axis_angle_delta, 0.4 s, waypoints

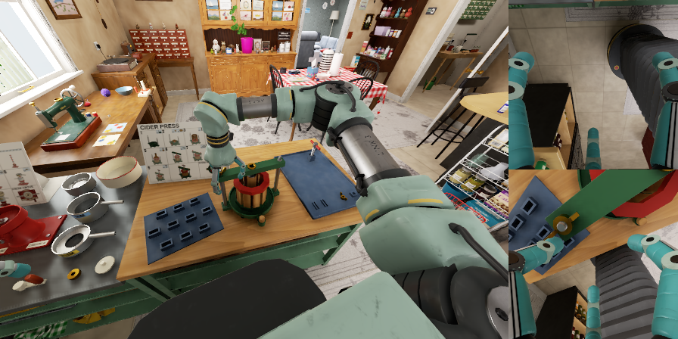R 509 -66 254, 0 0 -100, -90 -43 0, 88, tips 0 -48 146, 47 27 147, -46 27 146. L 292 383 364, 0 0 -100, 36 -93 0, 142, tips 0 82 147, 71 -41 147, -71 -41 147. Base. Head -22 43. Camera 102 -7 673, 68 -28 -68, -37 -93 2

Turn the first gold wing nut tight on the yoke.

right position: 3.6 -1.3 -0.1; rotation: 0.25 0.02 0.97 1.3; gripper: 9.3; thumb: 0.0 -0.8 0.0; index: 0.0 0.0 0.0; middle: 0.0 0.0 0.0
left position: 0.0 0.0 0.0; rotation: -0.21 0.79 -0.58 0.1
base: 0.0 0.0 0.0
